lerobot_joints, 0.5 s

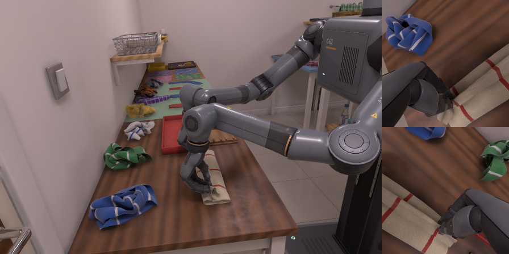R joints 45 13 -36 74 33 -96 41, 600 -52 849, -50 -2 -87, 87 2 -50, 0, tips 16 42 125, 24 54 126, 6 52 125, -13 47 121. L joints 41 32 -39 85 46 -93 42, 593 159 851, -50 0 -86, -86 -2 50, 0, tips 16 -39 124, 24 -52 125, 6 -48 125, -13 -47 121. Torso joints 663. Base. Camera 632 783 1325, -1 -91 -41, -100 5 -8
{"right_j1.pos": 45.0, "right_j2.pos": 13.0, "right_j3.pos": -35.9, "right_j4.pos": 73.6, "right_j5.pos": 32.5, "right_j6.pos": -95.9, "right_j7.pos": 40.6, "right_grip.pos": 0, "right_thumb_x.pos": 16.2, "right_thumb_y.pos": 42.2, "right_thumb_z.pos": 124.5, "right_index_x.pos": 24.0, "right_index_y.pos": 53.6, "right_index_z.pos": 125.8, "right_middle_x.pos": 5.6, "right_middle_y.pos": 52.0, "right_middle_z.pos": 125.4, "right_ring_x.pos": -12.6, "right_ring_y.pos": 47.1, "right_ring_z.pos": 121.4, "left_j1.pos": 41.5, "left_j2.pos": 32.4, "left_j3.pos": -39.4, "left_j4.pos": 85.1, "left_j5.pos": 45.5, "left_j6.pos": -93.2, "left_j7.pos": 42.1, "left_grip.pos": 0, "left_thumb_x.pos": 16.5, "left_thumb_y.pos": -39.0, "left_thumb_z.pos": 124.0, "left_index_x.pos": 23.9, "left_index_y.pos": -52.2, "left_index_z.pos": 125.4, "left_middle_x.pos": 5.6, "left_middle_y.pos": -48.4, "left_middle_z.pos": 124.9, "left_ring_x.pos": -12.6, "left_ring_y.pos": -47.2, "left_ring_z.pos": 120.7, "t1.pos": 662.9, "forward.pos": 0.0, "left.pos": 0.0, "turn_left.pos": 0.0}

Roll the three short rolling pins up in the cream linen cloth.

{"right_j1.pos": 46.4, "right_j2.pos": 12.6, "right_j3.pos": -35.9, "right_j4.pos": 70.8, "right_j5.pos": 32.7, "right_j6.pos": -94.3, "right_j7.pos": 39.8, "right_grip.pos": 0, "right_thumb_x.pos": 20.8, "right_thumb_y.pos": 72.3, "right_thumb_z.pos": 110.9, "right_index_x.pos": 22.0, "right_index_y.pos": 33.7, "right_index_z.pos": 117.6, "right_middle_x.pos": 5.6, "right_middle_y.pos": 42.5, "right_middle_z.pos": 120.2, "right_ring_x.pos": -13.1, "right_ring_y.pos": 47.0, "right_ring_z.pos": 121.4, "left_j1.pos": 42.8, "left_j2.pos": 31.5, "left_j3.pos": -39.8, "left_j4.pos": 82.4, "left_j5.pos": 45.3, "left_j6.pos": -92.0, "left_j7.pos": 41.2, "left_grip.pos": 0, "left_thumb_x.pos": 20.5, "left_thumb_y.pos": -67.3, "left_thumb_z.pos": 111.3, "left_index_x.pos": 22.0, "left_index_y.pos": -34.7, "left_index_z.pos": 117.9, "left_middle_x.pos": 5.6, "left_middle_y.pos": -39.3, "left_middle_z.pos": 119.9, "left_ring_x.pos": -12.2, "left_ring_y.pos": -47.2, "left_ring_z.pos": 120.7, "t1.pos": 662.9, "forward.pos": 0.0, "left.pos": 0.0, "turn_left.pos": 0.0}
